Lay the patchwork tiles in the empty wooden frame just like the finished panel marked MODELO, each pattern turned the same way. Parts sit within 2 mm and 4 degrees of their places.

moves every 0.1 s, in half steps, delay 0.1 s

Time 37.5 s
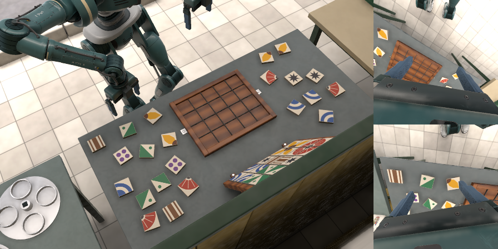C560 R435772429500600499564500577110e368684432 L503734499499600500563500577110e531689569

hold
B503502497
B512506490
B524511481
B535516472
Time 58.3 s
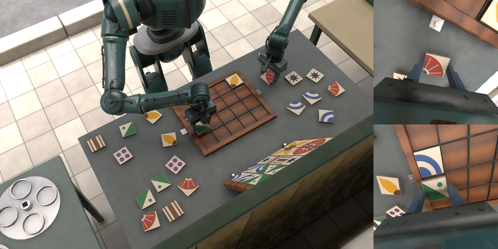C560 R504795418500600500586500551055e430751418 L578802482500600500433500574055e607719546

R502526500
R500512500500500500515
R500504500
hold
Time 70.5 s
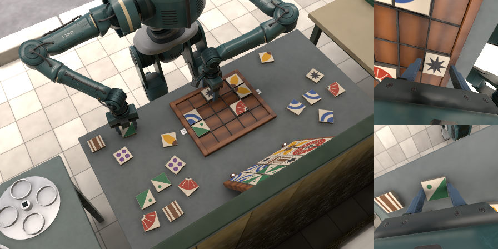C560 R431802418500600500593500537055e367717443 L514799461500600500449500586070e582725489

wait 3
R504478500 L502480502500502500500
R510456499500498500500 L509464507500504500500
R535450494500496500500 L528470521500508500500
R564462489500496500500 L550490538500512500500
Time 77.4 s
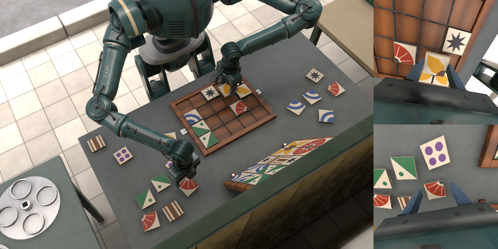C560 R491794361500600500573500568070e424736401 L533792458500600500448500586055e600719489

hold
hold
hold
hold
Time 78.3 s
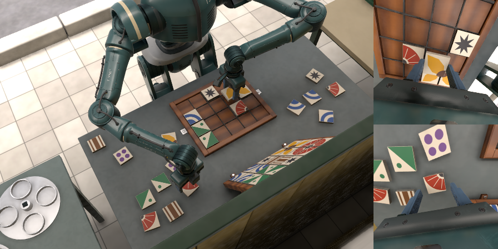C560 R492794359501600500573500568070e427736396 L535792456500600500448500586055e603719484

R498526500 L502516498
R500522500 L502512498
R500514502 L500508500
L500502500
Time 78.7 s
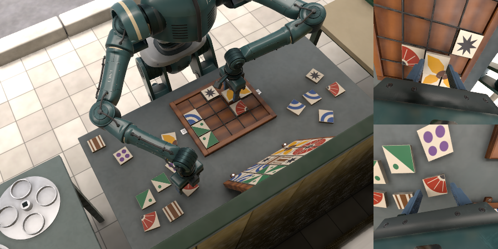C560 R492798358501600500573500568070e428738397 L535795455500600500448500586055e602721484

hold
hold
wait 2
R500512498 L500510500
R498522498 L502520502498500498500
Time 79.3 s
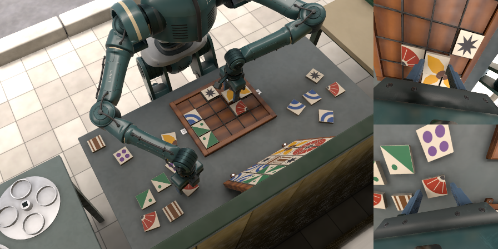C560 R492799359501600500573500568070e428738397 L535795455500600500448500586055e602721484

R498518500 L502518502
R500508502 L500510500
hold
hold
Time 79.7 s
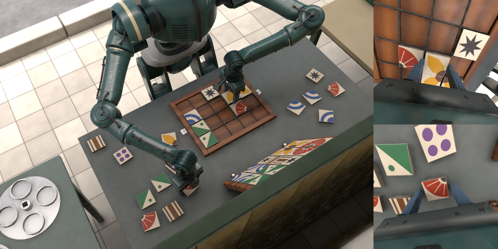C560 R492802358500600500573500568070e428740397 L535798456501600499448501586055e602723484

R500500500500500500477 L500500500500500500515
hold
hold
hold
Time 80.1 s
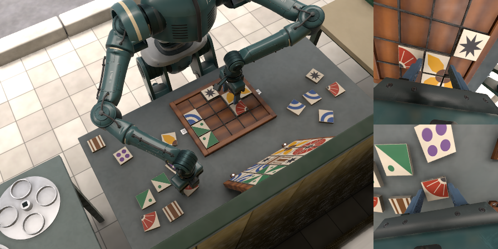C560 R492802359500600500573500568056e428740397 L535798456501600499448501586070e602723483

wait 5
R500500498500500500490
L502500500
R500500500
hold
hold
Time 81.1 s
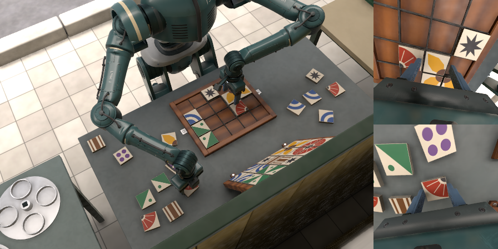C560 R492802358500600500573500568055e428740397 L536798456501600499448501586070e602723484

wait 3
R502478502500502500500 L502484500
R505456509 L510470503500498500500
R523450527500504500500 L535476510500494500500
R541460547500506502500 L562492519500492500500
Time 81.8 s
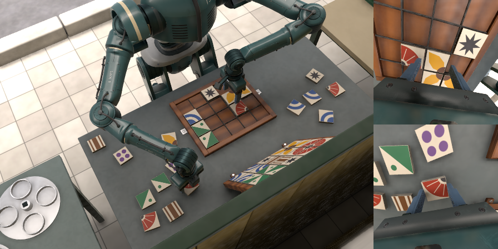C560 R492798359501600500574500568055e427738397 L537795456501600499448501585070e603721485

R557476565500506502500 L588500526500492500500
R564492576500506500500 L601500532500492500500
R567500580502508500500e540508499 L605500532500492500500e541482613
R567500580502508500500 L605500532502492500500e530484610
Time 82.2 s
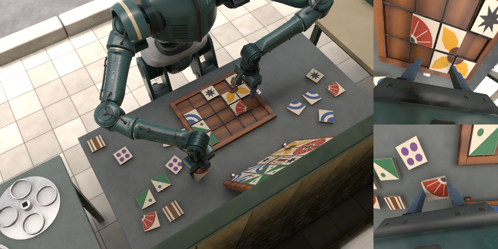C560 R503793372500600499577500564055e433739396 L554794461501600499443501582070e613719503

R569498580500506500500 L607500533502492500500e521486611
R567500580500506500500 L605502532500492500500e512492606
R569500580500506498500 L607500533500492500500e503494599
R567500580500506498500 L605500532502492500500
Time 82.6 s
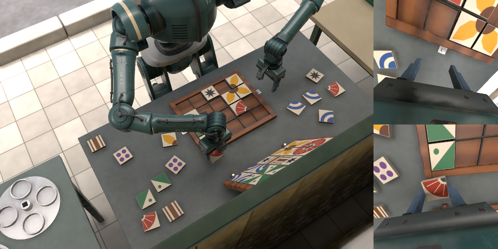C560 R518793389500600500580500560055e444741396 L576794468500600499438501579070e617716526

R567500580500506500500 L605500532500492498500
R567500580502506500500 L605500532500492498500
R569498580502506500500 L607500533500492500500
R567500578500506500500 L605500530502492500500
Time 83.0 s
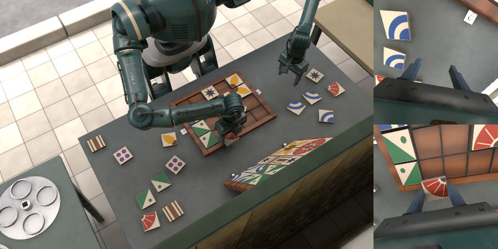C560 R533793406500600500583500556055e459744399 L599794474500600500434501575070e616716544

R566504576500506498500 L603508530502492498500
R560508569500506498500e565504530 L593516529500492498500
R548510556500506500500 L574522523500492500500
R536510540500504500500 L554524516500494500500
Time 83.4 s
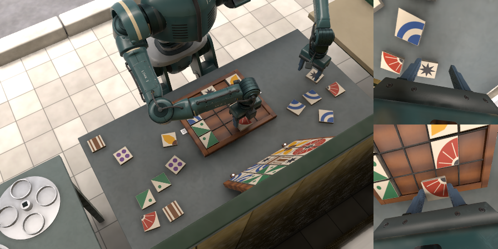C560 R545793420500600500585500553055e474746406 L618796480500600500430500571070e614716552

R518508522500502498500 L529516507
R505504507
hold
hold
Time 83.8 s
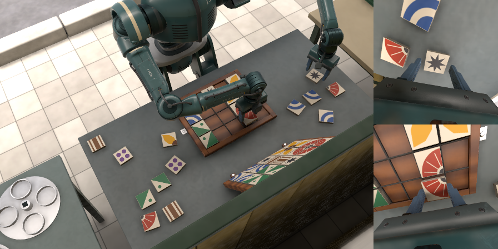C560 R552795428501600500586499551055e479747409 L628799483500600500427500569070e614717552

hold
R500514500500502500500 L498510500500498500500
R500526500 L498518500e505496491
R500524500 L498516500
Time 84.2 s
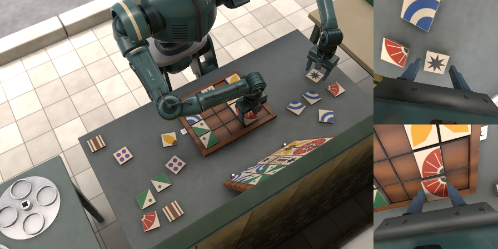C560 R551796428501600500586499550055e479747409 L627800483500600500427500569070e614717552

R500514500
L500502502
hold
R500500500500500502515 L500500500500500500477
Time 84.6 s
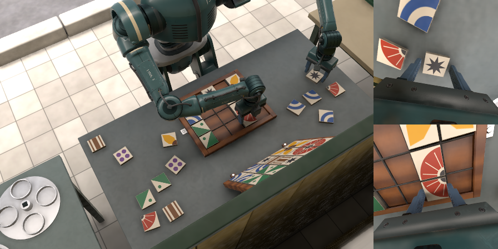C560 R551800428501600500587499550055e479749410 L627802483500600500427500568070e614717551

hold
R500500500500500500500
R500500500
hold
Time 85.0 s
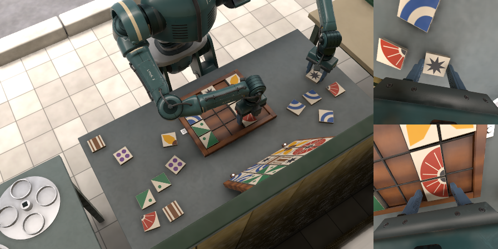C560 R551800428500600500587500550070e479749410 L627802483500600500427500568056e614717551

hold
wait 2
R498480498 L498476500
R493464491 L493454495500502500500
R477468471 L472450481500504500500
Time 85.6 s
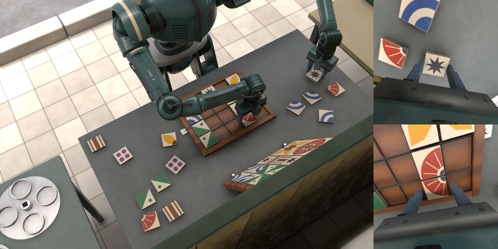C560 R551797427500600500587500550070e479748410 L627799483500600500427500568055e614717551

R460484449500498500500 L450462464500506500500
R444494429 L433478450500508500500
R437500420 L422492445500508500500
R435502416e425486467 L416500442500506500500
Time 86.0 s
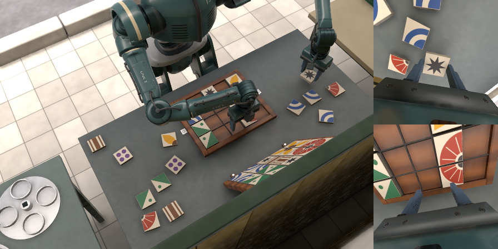C560 R544794418500600500586500551070e470746404 L618792476500600500430500571055e615715548

R433502414 L418500442500506500500
R433500416500498500500 L420500444500506500500e507494426
R433500416 L418500444500506502500e503490420
R433500414 L416498442498508502500
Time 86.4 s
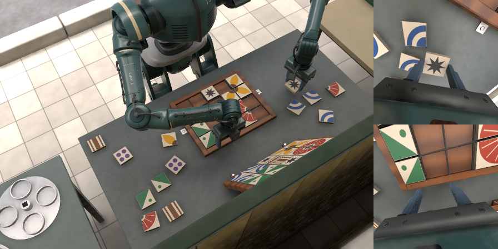C560 R528794398501600500586499551070e454744398 L598792463501600500434500575055e617715534

R433500414 L416498442498508500500
R433500416500498502500 L418498442500506500500
R433500416 L418500442500506500500
R435500414 L418500442500506500500
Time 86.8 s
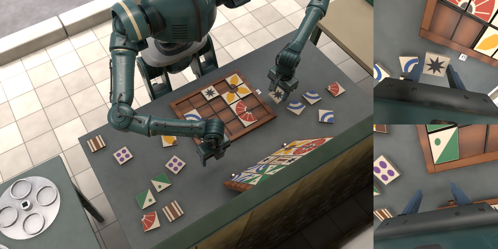C560 R513794379500600500585500552070e441741396 L580792450500600501438500578055e616714515

R433500414 L418500444500508500500e470500410
R433500414500498500500 L418500442500508502500e464500411
R433500416 L418498442498506502500e460504415
R433500416 L416500442498506500500e455504418
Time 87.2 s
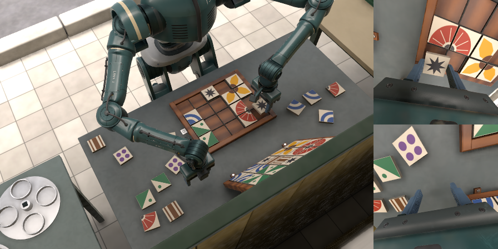C560 R499794361500600501585500553070e433738396 L563792438500600501442500581055e610715496

R435502416498500500500 L420500444498508500500
R435508416 L422502445500508500500
R440514423498498500500 L425506449500506500500
R455522440 L440512461500504500500
